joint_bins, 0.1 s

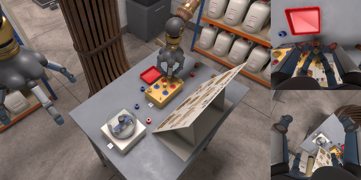R joints 107 106 -84 117 107 -88 -73, 412 -628 372, 0 0 -100, 10 99 0, 195, tips 0 -110 179, 109 0 179, 0 109 179, -109 0 179. L joints 11 103 -124 112 -90 54 -140, 522 -48 79, 0 0 -100, -55 84 0, 17, tips 0 19 178, 18 -1 178, -2 -18 178, -19 2 178. Torso joints 402. Base. Camera 868 -687 816, -43 46 -78, 76 65 -5

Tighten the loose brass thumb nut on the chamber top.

128 128 128 128 128 128 128 255 128 128 128 128 128 128 128 128 128 128 128 128 128 128 128 128 128 128 121 3 128 128 128 128 128 128 128 128 128 128 128 128 128 128 128 128
